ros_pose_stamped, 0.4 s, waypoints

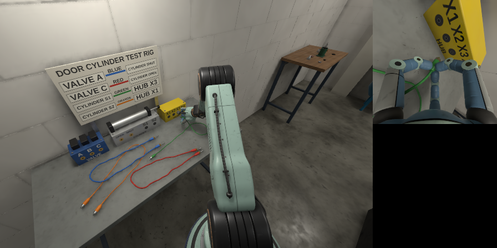R 501 -471 44, 71 -14 -69, 16 -92 36, 9, tips 0 -14 132, 8 5 131, -12 7 132. Base. Camera 20 143 704, 44 -59 -68, -80 -59 0
pose: {position: {x: 0.5005, y: -0.4709, z: 0.0445}, orientation: {x: 0.908, y: 0.146, z: 0.368, w: 0.137}}
gripper: {position: 0.0092}
thumb: {thumb_x: 0.0000, thumb_y: -0.0143, thumb_z: 0.1324}
index: {index_x: 0.0082, index_y: 0.0048, index_z: 0.1306}
middle: {middle_x: -0.0120, middle_y: 0.0072, middle_z: 0.1321}
base: {forward: 0.0000, left: 0.0000, turn_left: 0.000}

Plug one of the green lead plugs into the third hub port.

pose: {position: {x: 0.5167, y: -0.4831, z: 0.0383}, orientation: {x: 0.905, y: 0.130, z: 0.377, w: 0.146}}
gripper: {position: 0.0002}
thumb: {thumb_x: 0.0000, thumb_y: -0.0108, thumb_z: 0.1299}
index: {index_x: 0.0062, index_y: 0.0028, index_z: 0.1286}
middle: {middle_x: -0.0085, middle_y: 0.0037, middle_z: 0.1296}
base: {forward: 0.0000, left: 0.0002, turn_left: 0.000}
